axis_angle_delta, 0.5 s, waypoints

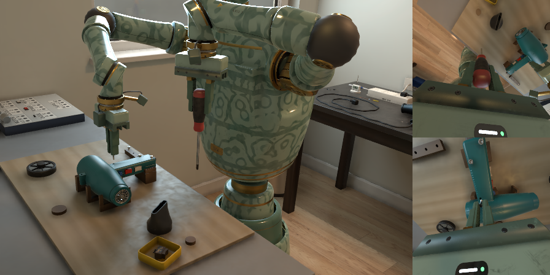R 474 -57 124, 0 0 -100, -2 100 0, 8. L 359 176 291, 0 0 -100, 50 -86 0, 29. Base. Camera 913 911 586, -57 -73 -37, -80 60 4

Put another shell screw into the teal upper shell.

right position: 0.0 -0.2 -1.4; rotation: -0.92 -0.39 0.00 2.0; gripper: 0.6
left position: 0.0 0.0 0.0; gripper: 0.1
base: 0.0 0.0 0.0
